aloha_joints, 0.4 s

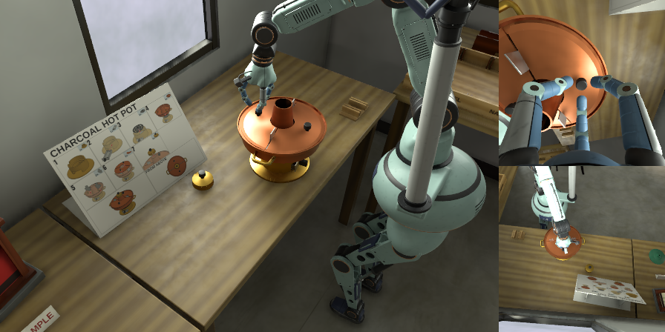R joints -26 15 100 -4 54 68, 437 211 1063, 7 4 -100, 76 -65 3, 32, tips 0 -24 147, 20 12 147, -21 12 146. Torso joints 282. Base. Camera -180 1103 1888, 41 -57 -71, -81 -59 0
[-0.452, 0.256, 1.749, -0.063, 0.936, 1.187, 0.22, 0.000, -0.024, 0.147, 0.020, 0.012, 0.147, -0.021, 0.012, 0.146, 0.282, 0.000, 0.000, 0.000]

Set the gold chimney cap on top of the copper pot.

[-0.562, 0.406, 1.495, -0.087, 1.071, 1.195, 0.23, 0.000, -0.024, 0.147, 0.021, 0.012, 0.147, -0.021, 0.012, 0.146, 0.282, 0.000, 0.000, 0.000]
